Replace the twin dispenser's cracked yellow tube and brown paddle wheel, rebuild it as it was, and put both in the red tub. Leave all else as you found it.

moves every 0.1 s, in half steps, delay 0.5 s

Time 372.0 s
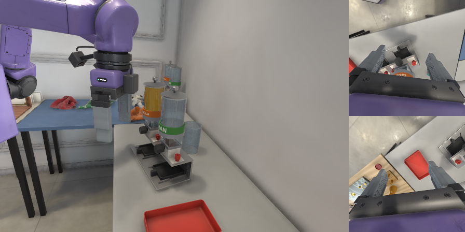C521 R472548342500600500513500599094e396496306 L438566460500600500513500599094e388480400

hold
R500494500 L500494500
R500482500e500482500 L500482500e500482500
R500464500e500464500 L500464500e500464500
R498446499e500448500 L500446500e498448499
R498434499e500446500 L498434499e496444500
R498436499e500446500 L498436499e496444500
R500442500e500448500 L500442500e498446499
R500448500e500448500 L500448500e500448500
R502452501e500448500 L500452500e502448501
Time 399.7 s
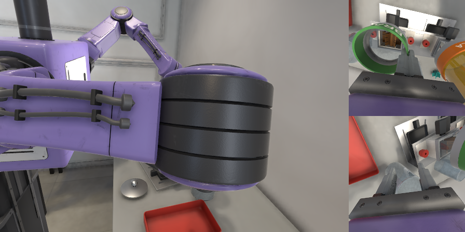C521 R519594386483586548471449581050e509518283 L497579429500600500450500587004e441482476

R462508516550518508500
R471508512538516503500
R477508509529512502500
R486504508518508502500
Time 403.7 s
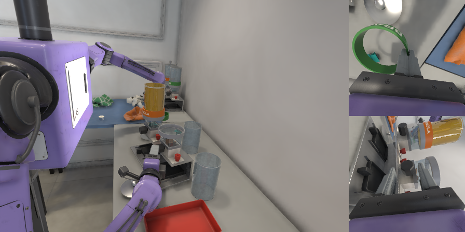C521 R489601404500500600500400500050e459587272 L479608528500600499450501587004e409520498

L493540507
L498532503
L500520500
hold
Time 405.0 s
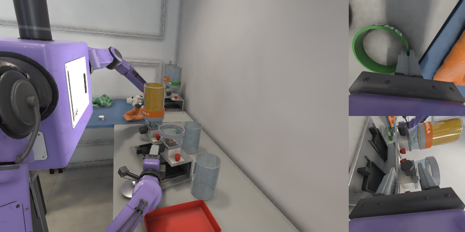C521 R489601404500500600500400500050e459587272 L466634543500600500450500587004e420525497

Re551472490
Re548474492
Re544474495
Re542476498
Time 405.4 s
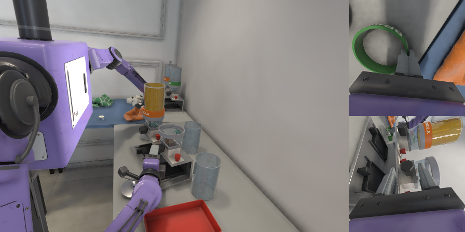C521 R489601404500499600500400499050e460586272 L466634543500600500450500587004e420525497

Re539476499
Re538476500
Re539474501
Re541472502
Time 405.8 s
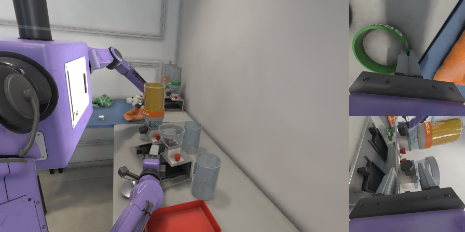C521 R489601404501499600500400499050e468582270 L466634543500600500450500587004e420525497

Re542472505
Re543470506
Re544466509
Re549462512
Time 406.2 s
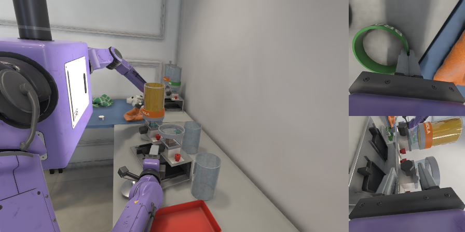C521 R489601404500499600500400499050e475578269 L466634543500600500450500587004e420525497

Re553456517
R501500503e557452522
Re560446529
Re549452527
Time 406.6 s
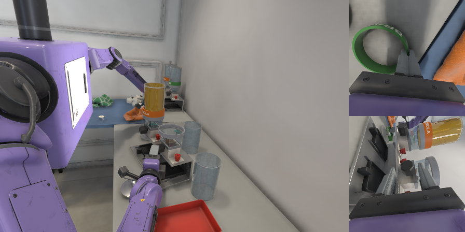C521 R489601404500499600500400499050e482573270 L466634543500600500450500587004e420525497

hold
hold
hold
hold
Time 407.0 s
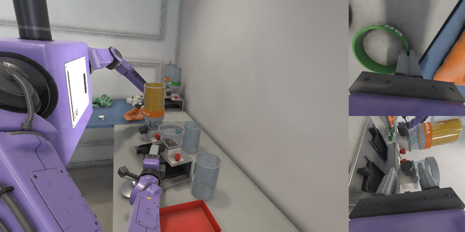C521 R489601404500499600500400499050e490566273 L466634543500600500450500587004e420525497

L500500500
hold
hold
R501500498
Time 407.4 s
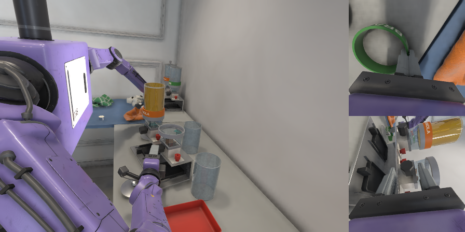C521 R489601404501500600500400500050e496561276 L466634543500600500450500587004e420525497

R501500498 L500502500500500500526
R500500507
R499498516 L500500500
R500498531 L500490500
R500498538499500502500 L501478498
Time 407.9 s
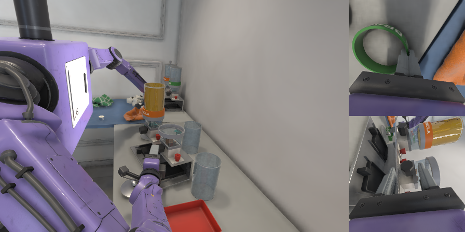C521 R489601404500500600500400500050e496561276 L466634543500600500450500587004e420525497

R500500540 L501462498
R498500537 L499452497
R499500528 L505444489
R499498521 L513442480500500500507
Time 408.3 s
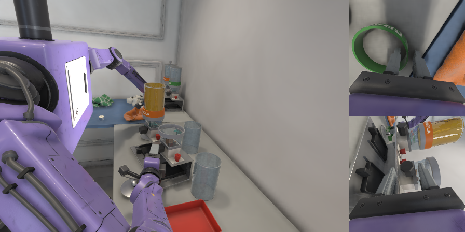C521 R489601406500500600500400500050e497561277 L466634543500600500450500587030e420525497

R501500513 L524432463
R501500506500500500460 L533422448e437516498
R501500503500500500460 L544412431e434536496
R500500500500500500462 L548406421e447548495
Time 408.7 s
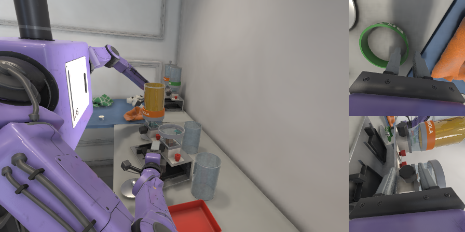C521 R489601412500500600500400500050e497563282 L466627543500600500450500587030e416523498

L551404416e470536495
L552406415
L552408410
L553412406
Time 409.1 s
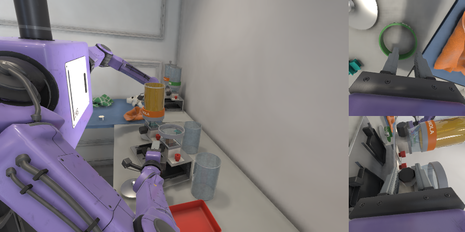C521 R489601414500500600500400500033e497565284 L470616536500600500450500587037e407522498

L552414403
L552418400e535430501
L551422397
L551426393
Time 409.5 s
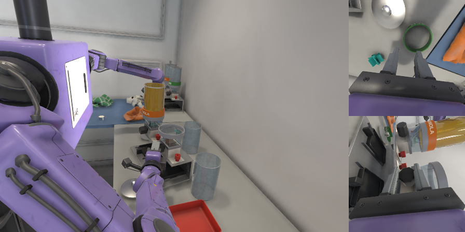C521 R489601415500500600500400500033e497565284 L479600522501600500450500587037e400528497

L549432389
L547436385
L545442381e557424477
L542448378e560428472
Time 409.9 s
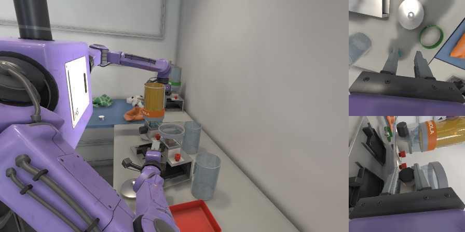C521 R489601415500500600500400500033e497565284 L488586506500600501450500587037e404521497

L539456371e561434468
L536462369e564436463
L531474366e565442458
L526482362e565444454
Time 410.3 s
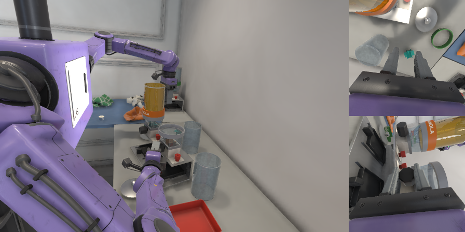C521 R489601414500500600500400500033e497565284 L496574488500600501450499587037e412506495

L518496360e566452452
L512504358e565458449
L504518360e567466447
L499528364e568472446
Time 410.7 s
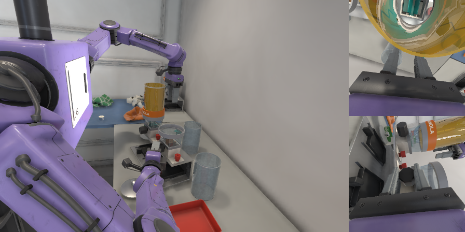C521 R489601415500500600500400500033e497565284 L502567470500600501450499587037e422494490

L493536377e563480450
L489540394e558488454
L488542419
L490540441
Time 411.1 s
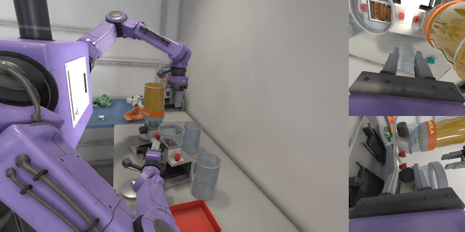C521 R489601414500500600500400500033e497565284 L506565444500600501450499587037e433485482

L494536465
L496530483
L499520494
hold
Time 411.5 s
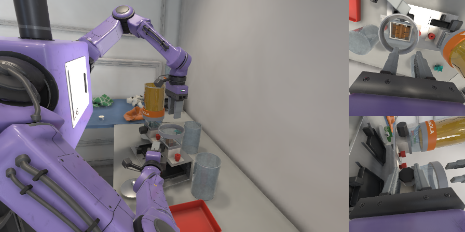C521 R489601414500500600501400500033e497565284 L504571424500600501450499587037e444481473

hold
hold
L500512500
L500526500
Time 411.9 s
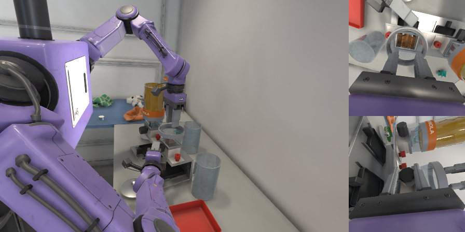C521 R489601414500500600500400500033e497565284 L503577419500600500450500587037e449481469

L500548500e523520498
L500562500e528526497
L500568500e532530494
L500566500e530528493
L501556498e528524494
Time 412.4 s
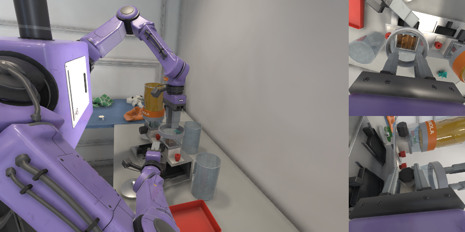C521 R489601414500500600500400500033e497565284 L503578419500600500450500587037e450482469

L500546500e522522495
L500534500
L500526500
hold
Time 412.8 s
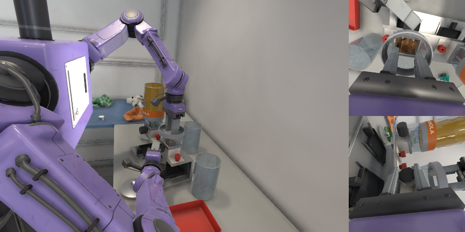C521 R489601414500500600500400500033e497565284 L503587419500600500450500587037e454485468

hold
L498502499
hold
L498500499500500500463
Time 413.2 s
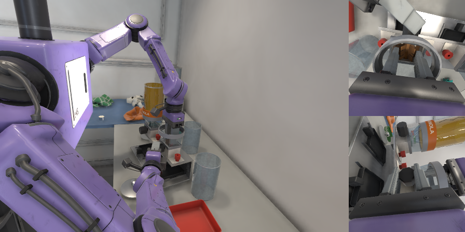C521 R489601414500500600500400500033e497565284 L504595419500600500450500587037e459489467

hold
hold
hold
hold
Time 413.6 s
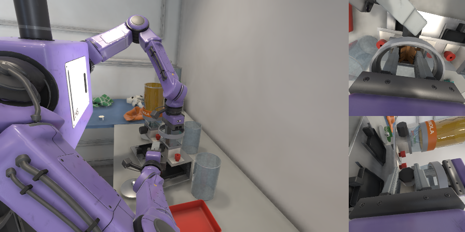C521 R489601414500500600500400500033e497565284 L504597419500600500450500587037e459490467

hold
R495500497 L502500501
R492500495
R486500491 L503500502
R480500490
R474500486
R467500481
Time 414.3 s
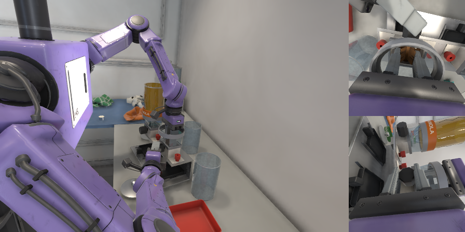C521 R489601414500500600500400500033e497565284 L503598418500600500450500587030e459490467

R460500477
R458500476
R458500476
R460500477 L501500503
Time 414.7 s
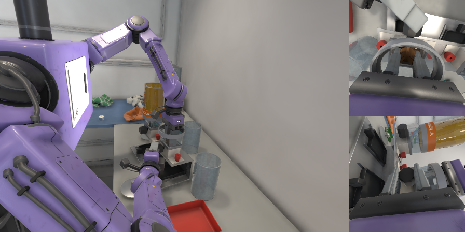C521 R487601413501500600500400500033e497565283 L503598418499600499450500587030e459490467

R463500479
R469500482
hold
R490498494
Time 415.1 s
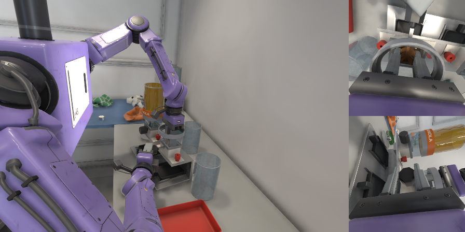C521 R482601410501500600500400500033e494566280 L503598418499600499450500587030e459490467

hold
hold
hold
L500486500
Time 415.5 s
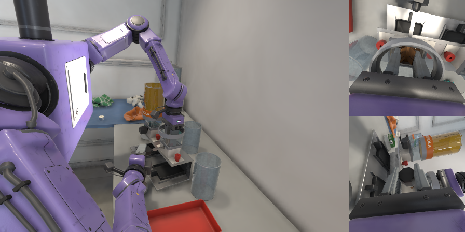C521 R476601407500500600500400500033e492568277 L503598419500600500450500587030e459490467

L500470500
L500444500
L500426500e466470509
L500412500e459468512
L500406500e459468509
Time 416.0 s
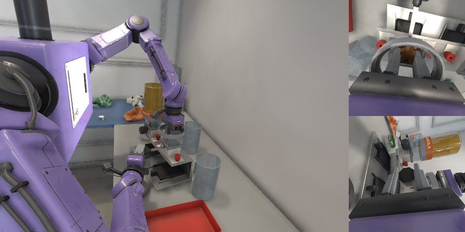C521 R475601406500500600501400500033e491568276 L503598419500600500450500587030e459490467

L498408499e460468508
L498414499e465472504
L499430497
L502448494
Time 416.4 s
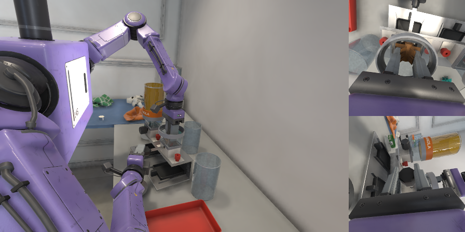C521 R476601406500500600500400500033e491568276 L503590419500600500450500587030e456486468

L510464480
L519474462
L529484436
L537496412e558496435
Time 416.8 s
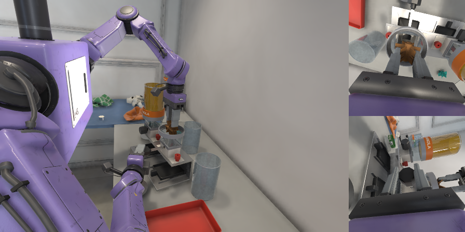C521 R476601406500500600500400500033e491568276 L503575419500600500450500587030e449481470

L544514393e572506420
L545536384e580520411
L545556384e582532405
L543572388e577542405
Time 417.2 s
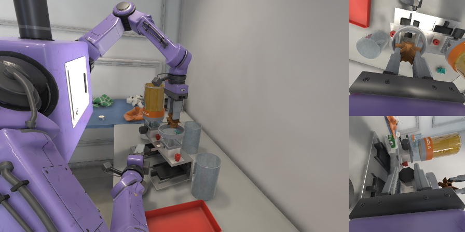C521 R475601407500500600500400500033e491568276 L505567416500600500450500587030e448478467

L540584393e573554407
L538592399
L538598403
L537602408
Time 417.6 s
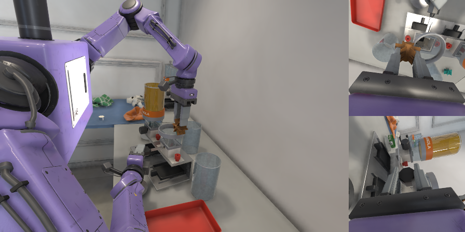C521 R475601406500500600500400500033e491568276 L512568400500600501450499587030e459478454

L534602413e546588413
L533600419
L529592428
L526580441e519586444
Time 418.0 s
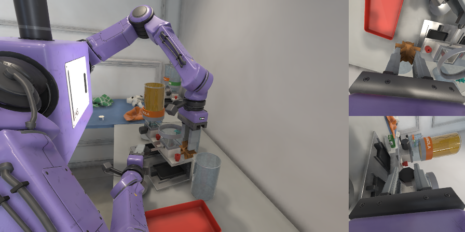C521 R475601406500500600500400500033e491568276 L518579384499600501450499587030e472486438

L519562455e514576464
L515546469e511564476
L508536484e506548490
L506526494e504532498
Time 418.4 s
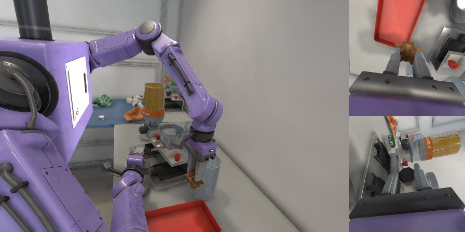C521 R476601406500500600500400500033e491568276 L524598366499600500450499587030e480500423

L501516498
L500508500
hold
hold
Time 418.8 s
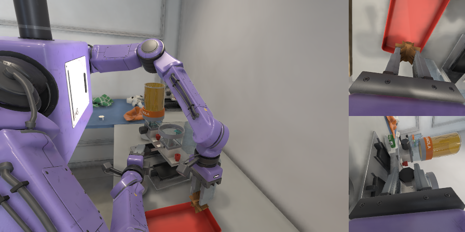C521 R476601406500500600500400500033e491568276 L528610357500600500450500587030e482514415

hold
L508504503498500499500
L514508504497500498500
L516516505
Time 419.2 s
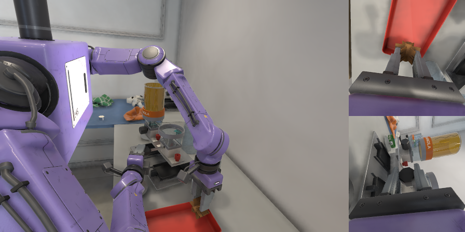C521 R476601406500500600500400500033e491568276 L529613356500600500450500587030e483518414

L510524504
L504536500
R500500500 L503542499
L501544498e499536494
Re503498502 L500538500498500499500e499538502
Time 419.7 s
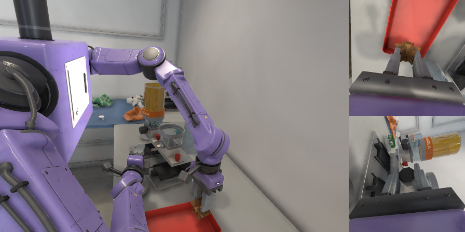C521 R475601406500500600500400500033e491568276 L530614357501600499450501587030e483518414

L500530500e500534507
L500520500e501528506
L500512500
hold
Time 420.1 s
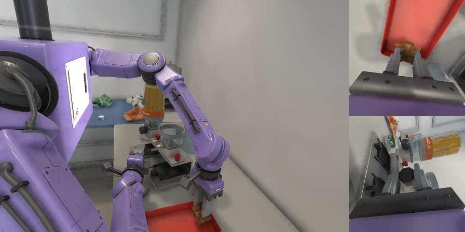C521 R476601406500500600500400500033e491568276 L531620357501600499450502587030e483522413

L500504500
hold
hold
L500500500
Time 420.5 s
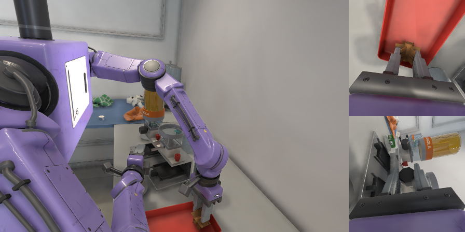C521 R476601407500500600500400500033e491567276 L531625357501600498450502587030e483528414

hold
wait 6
L500500500500500500516
hold
hold
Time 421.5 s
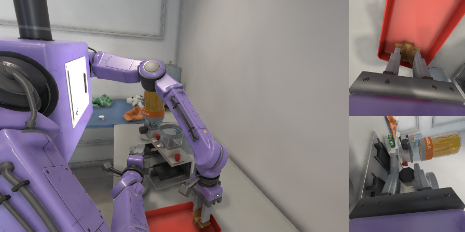C521 R476601406500500600500400500033e491568276 L531625357501600498450502587030e483529414

hold
L500498500
L500488500
L499472502
L498446503
L500422512
L500404531e502430546
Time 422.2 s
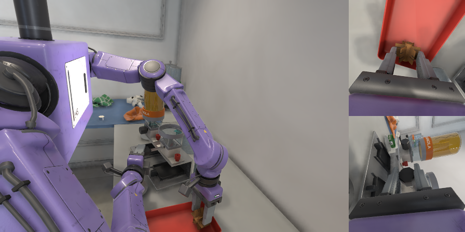C521 R476601406500500600500400500033e491568276 L531625357501600498450502587046e483529414

L499394549502498501500e495422563
L498394574502496501500e491422582
L497400591501494503500e483424591
L496412607499494502500
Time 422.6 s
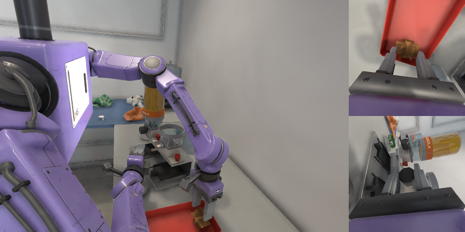C521 R476601406500500600500400500033e491568276 L531620357501600498451503587046e483526415

L495422616499494502500
L494434624502492501500
L494444629502490501500e459456595
L493456631502488501500e455470597
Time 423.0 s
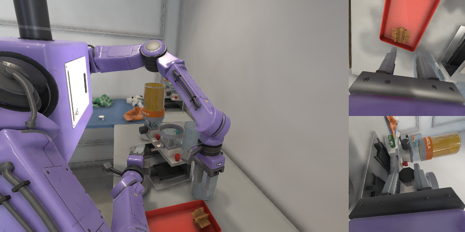C521 R476601406500500600500400500033e491568276 L531602366502600498449502586046e483513424

L491464634501488503500e452480595
L491472637501486503500e448484590
L490478638501484503500e446488584
L489486637502484501500e445494579
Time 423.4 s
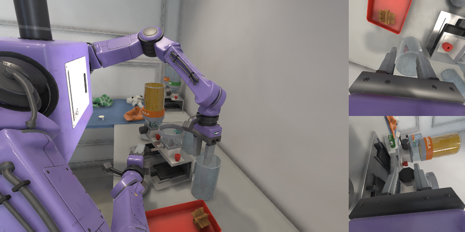C521 R476601406500500600500400500033e491568276 L530589385502600498446503584046e478501441

L489492637502484501500e444500573
L486498638502482501500e444506569
L487502636502482501500e445510564
L487508636502482501500e446514558
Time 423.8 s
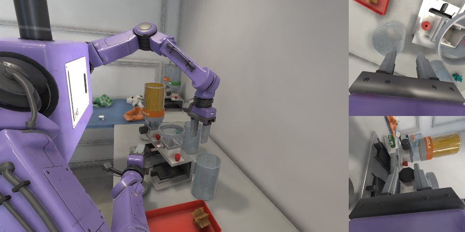C521 R476601406500500600501400500033e491568276 L529583408501600498440502580046e470496457

L487514636502484501500e450520553
L485518635502484501500e450522549
L485522635502484501500e455526545
L484526634502484501500e458528540
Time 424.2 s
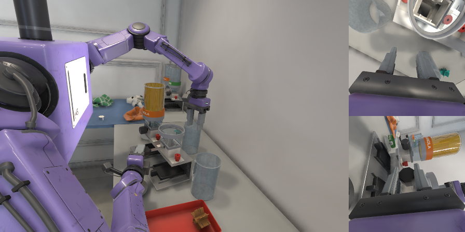C521 R476601406500500600500400500033e491568276 L527581428501600498433502574046e460496470

L484532634502486501500e463534536
L483538631502488501500
L481544630502490501500
L482548629502490501500
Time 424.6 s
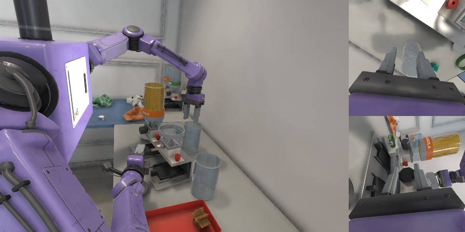C521 R476601406500500600500400500033e491568276 L525584454501600499425501567046e451499480

L483554624502492501500e488538516
L482562621500492500500e493548515
L483570617501494498500
L483578605501494498500
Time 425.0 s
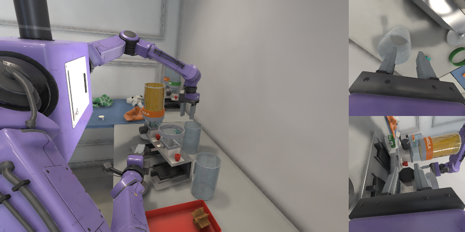C521 R476601407500500600500400500033e491567276 L522589476500600499420501560046e444504486

L488580587
L491576563
L495568537
L498554518
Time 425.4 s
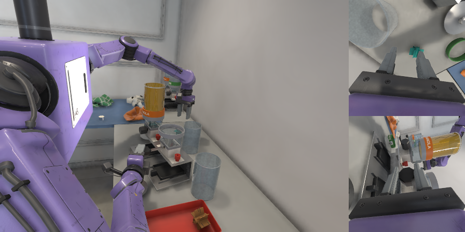C521 R476601406500500600500400500033e491567276 L519599497499600499417500556046e442511489

L500538507
hold
L500508500
hold
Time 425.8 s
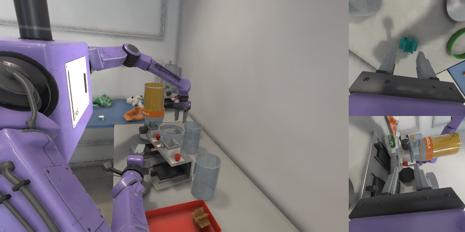C521 R476601407500500600500400500033e491568276 L517611511500600499416500555046e444519490

hold
hold
L498510499
L498522499
